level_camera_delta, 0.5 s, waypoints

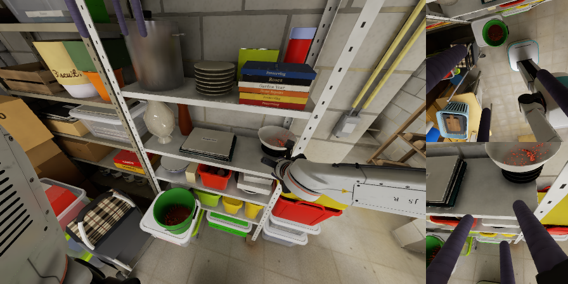R 249 447 405, 7 63 77, 81 -49 32, 69. L -219 6 418, 0 100 0, 96 0 -27, 116. Camera 1585, 0 63 78, 100 0 0

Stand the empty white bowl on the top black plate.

R498500500500500500500 L500500500
